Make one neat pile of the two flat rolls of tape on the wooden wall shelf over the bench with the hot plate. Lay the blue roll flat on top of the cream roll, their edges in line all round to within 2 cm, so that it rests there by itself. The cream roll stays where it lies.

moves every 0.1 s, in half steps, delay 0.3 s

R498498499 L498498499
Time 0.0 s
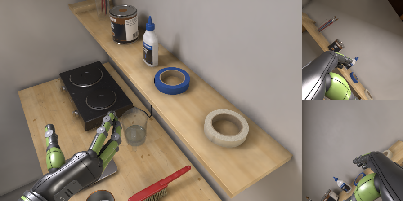C543 R465590323490493599598485508096t515488623i521606624m504606625r487607622l472604602e489652245 L371589384594491466467509406096t515512623i521394624m504394625r487393622l472396602e291667388

hold
Ri501500500r500489501l500498501
Ri502500500m501500500r500458494l502476507
Ri502500500m502500500r502437467l506446496
Rm502500500r503450448l507439468
Rr502477457l505462455
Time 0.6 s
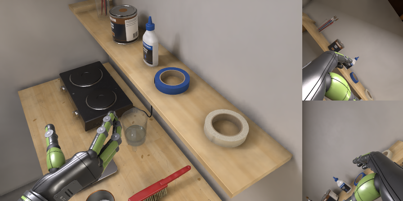C543 R465590323490493599599485508096t515488623i521606624m504606625r487604622l472604603e489652245 L371589384594491466467509406096t515512623i521394624m504394625r487393622l472396602e291667388

Rl501489465
Rl500500486
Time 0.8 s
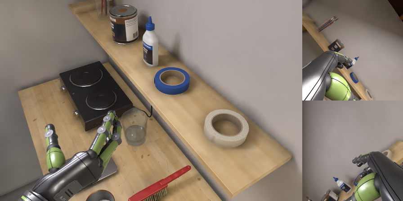C543 R465590323490493599599485508096t515488623i523605624m505606625r488562613l474576609e489652245 L371589384594491466467509406096t515512623i521394624m504394625r487393622l472396602e291667388

Rt500501500i501499500m500499500r500501495l500501494
R501500507496500498500t500512501i500485501m500488500
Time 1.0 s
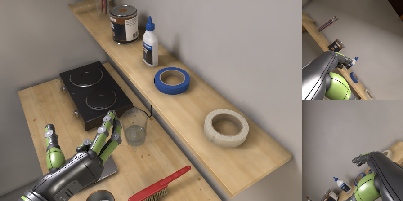C543 R465590323490493599599485508096t515488623i523606624m506606625r490540575l479538577e489652245 L371589384594491466467509406096t515512623i521394624m504394625r487393622l472396602e291667388

R506500519491500495500i500485501
R514502534484498492500t500514501i500487500m500488500
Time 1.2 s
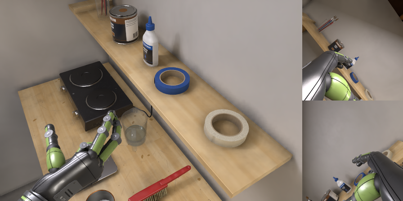C543 R465590323490493599599485508096t515488623i523606624m506606625r490539570l478538563e489652245 L371589384594491466467509406096t515512623i521394624m504394625r487393622l472396602e291667388

R520506551476496485500t500512500i500489500m500488500
R526508561471496482500t500513500i500488500m500488500 L497500501
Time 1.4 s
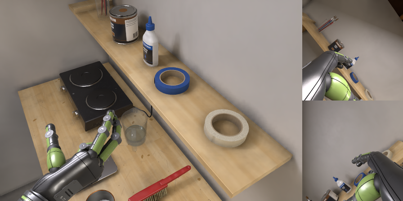C543 R466590324490494599598485509096t515491624i524601625m506603625r490540567l478539561e489652245 L371589384594491466467509406096t515512623i521394624m504394625r487393622l472396602e291667388

R529510565468498483500t500513500i500488500m500488500
R529510565470498484500t500511500i500495500m500488500
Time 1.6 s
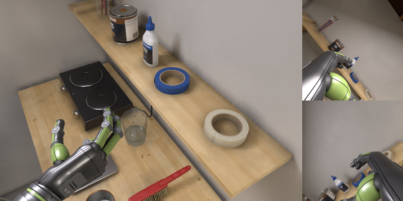C543 R467590327490500599598482510077t515500624i523590625m506594625r490540566l478539560e489650246 L371589384594491466467509406096t515512623i521394624m504394625r487393622l472396602e291667388

R527508564471498482500t500503500i500495500m500495500
R528510562471498482500t500502500m500495500
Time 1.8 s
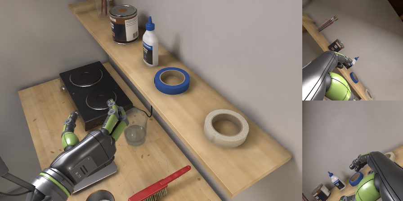C543 R470592334489511599596477514061t515508624i523583625m506586625r490540566l478539560e488648246 L371589384594491467467509406096t515512623i521394624m504394625r487393622l472396602e291667388

R528510562471496482500t500499500i500499500m500499500
R528512562471496482500t500508499i500497500m500495499r500500498l501500498
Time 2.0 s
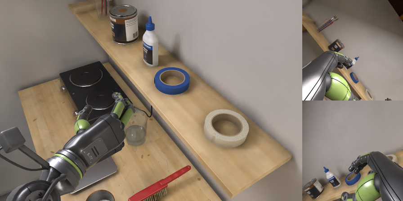C543 R474593341489524597595473518047t515516624i523577625m506579625r490540566l478539560e487643247 L371589384594491467467509406096t515512623i521394624m504394625r487393622l472396602e291667388

R529512565468498483500t500501500i500499500m500499500r500500499l501500500
R527514564468498483500t500508499i500496499m500496499r500500499l500500499
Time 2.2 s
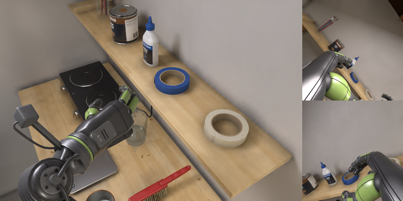C543 R477595348490535593593469522044t515517624i523575625m506576625r490540566l478539560e485638249 L371589384594491467467509406096t515512623i521394624m504394625r487393622l472396602e291667388

R526514561471498482500t500499500i500501500m500501500r500500501l500500501
R529516561471498482500
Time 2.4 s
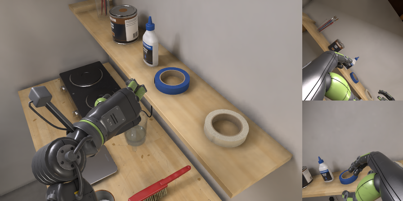C543 R479596353490543590591467526043t515517624i523575625m506575625r490540566l478539560e484633251 L371589384594491467467509406096t515512623i521394624m504394625r487393622l472396602e291667388

R529516561471498482500
R529518561471496482500
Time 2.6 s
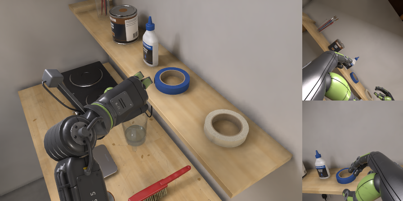C543 R484599362493557582588464532037t515521624i523572625m506573625r490540565l479539559e481626255 L371589384594491467467509406096t515512623i521394624m504394625r487393622l472396602e291667388

R529518561471496482500
R530520559471498482500
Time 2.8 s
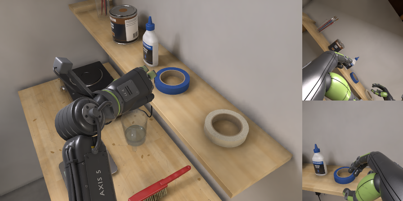C543 R487601369497566575585462537037t515521624i523573625m506573625r490540566l479539560e480621261 L371589384594491467467509406096t515512623i521394624m504394625r487393622l472396602e291667388

R528524558471498482500
R528526555471498482500e498492578
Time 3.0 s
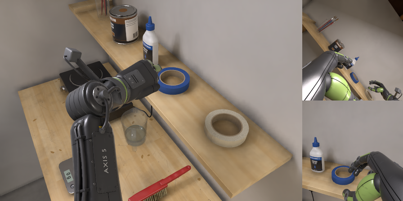C543 R491604375500575566582461543038t515520624i523574625m506574625r490540566l479539560e478617267 L371589384594491467467509406096t515512623i521394624m504394625r487393622l472396602e291667388

R530528554471498482500e508506583
R532532551471498482500e509512582
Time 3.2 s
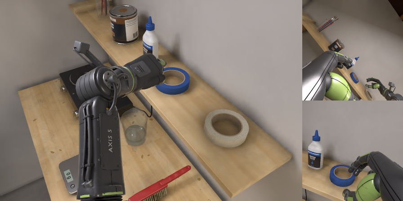C543 R495606382505582557579462548038t515520624i523574625m506574625r490540566l479539560e476613275 L371589384594491467467509406096t515512623i521394624m504394625r487393622l472396602e291667388

R529534544474498484500e503512572
R522528532480498487500e499510554
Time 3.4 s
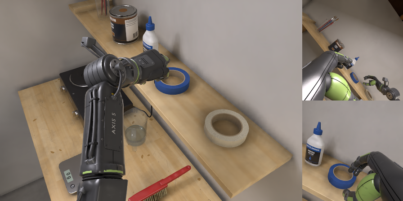C543 R498609388510587548576462554038t515520624i523574625m506574625r490540566l479539560e475612283 L371589384594491467467509406096t515512623i521394624m504394625r487393622l472396602e291667388

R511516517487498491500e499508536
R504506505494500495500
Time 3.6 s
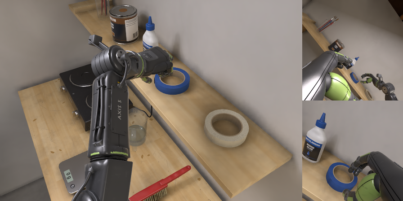C543 R502613394515591538573464558038t515520624i523574625m506574625r490540566l479539560e476613292 L371589384594491467467509406096t515512623i521394624m504394625r487393622l472396602e291667388

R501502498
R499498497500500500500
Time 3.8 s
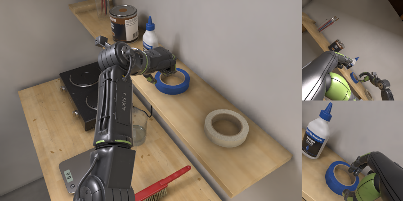C543 R505617398519594530571466562038t515520624i523574625m506574625r490540566l479539560e476614298 L371589384594491467467509406096t515512623i521394624m504394625r487393622l472396602e291667388

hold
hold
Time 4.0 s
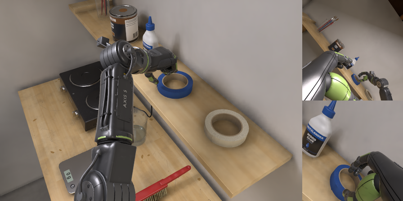C543 R506618399521594527570466563038t515520624i523574625m506574625r490540566l479539560e476615300 L371589384594491466467509406096t515512623i521394624m504394625r487393622l472396602e291667388

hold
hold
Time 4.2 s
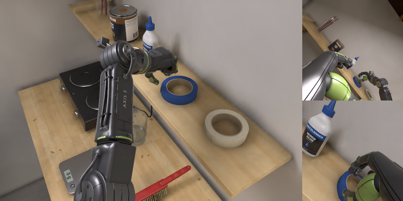C543 R506618399521594527570466563038t515520624i523574625m506574625r490540566l479539560e476615301 L371589384594491466467509406096t515512623i521394624m504394625r487393622l472396602e291667388

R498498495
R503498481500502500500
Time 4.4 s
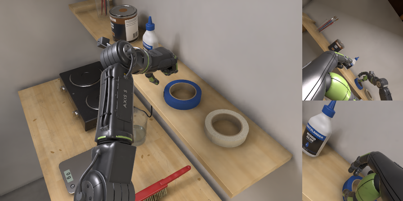C543 R506618399521594527570466563038t515520624i523574625m506574625r490540566l479539560e476615301 L371589384594491467467509406096t515512623i521394624m504394625r487393622l472396602e291667388

R510496469500506500500
R514496456500508500500
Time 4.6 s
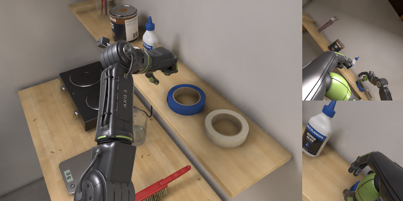C543 R506619399521594527570466563038t515520624i523574625m506574625r490540566l479539560e476615301 L371589384594491467467509406096t515512623i521394624m504394625r487393622l472396602e291667388

R519498447500508500500
R521502443500508500500
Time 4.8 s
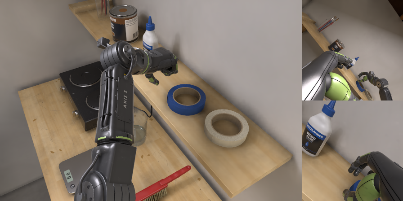C543 R506619398521594527570466563038t515520624i523574625m506574625r490540566l479539560e477615299 L371589384594491467467509406096t515512623i521394624m504394625r487393622l472396602e291667388

R519506447500508500500
R514518456500510500500
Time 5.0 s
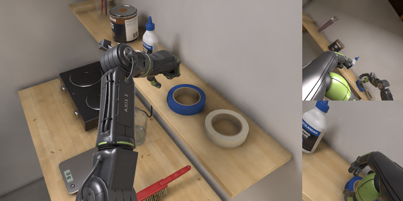C543 R508618393522594526572466561038t515520624i523574625m506574625r490540566l479539560e478615296 L371589384594491466467509406096t515512623i521394624m504394625r487393622l472396602e291667388

R510530464500510500500
R504536480500506500500
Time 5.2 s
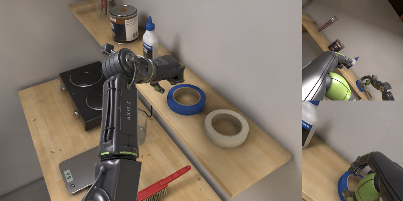C543 R511619387523594526574466559038t515520624i523574625m506574625r490540566l479539560e479616291 L371589384594491466467509406096t515512623i521394624m504394625r487393622l472396602e291667388

R500534491
R497526496
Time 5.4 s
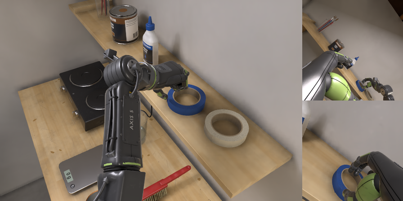C543 R513621382523594525576466556038t515520624i523574625m506574625r490540566l479539560e481618287 L371589384594491466467509406096t515512623i521394624m504394625r487393622l472396602e291667388

R496514498
R496506498
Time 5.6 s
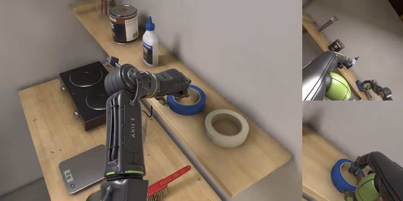C543 R513625380524594525577466554038t515520624i523574625m506574625r490540566l479539560e483620284 L371589384594491466467509406096t515512623i521394624m504394625r487393622l472396602e291667388

R498506499t500498501
Rt500496501
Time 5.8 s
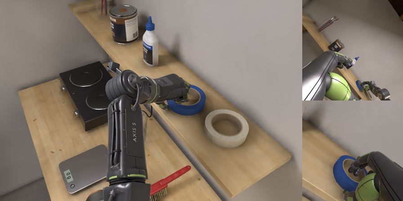C543 R514628380524594525577466554038t515521624i523574625m506574625r490540566l479539560e484621283 L371589384594491466467509406096t515512623i521394624m504394625r487393622l472396602e291667388

hold
Rt500502501i500495500m500496500
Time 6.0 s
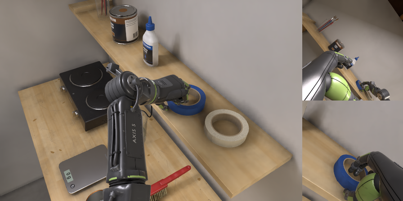C543 R513628379524594525577466554036t515522624i523574625m506574625r490540566l479539560e484621283 L371589384594491466467509406096t515512623i521394624m504394625r487393622l472396602e291667388

R500504500
Rt500503500i500495500m500496500
Rt500504500i500495500m500496500
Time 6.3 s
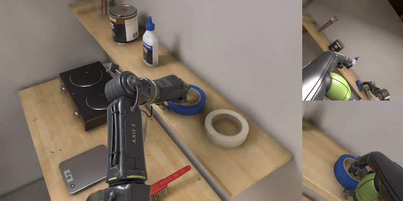C543 R513628379524594525577466554036t515523624i523574625m506574625r490540566l479539560e484621283 L371589384594491466467509406096t515512623i521394624m504394625r487393622l472396602e291667388

Rt500504500i500495500m500496500
Rt500503500i500495500m500496500
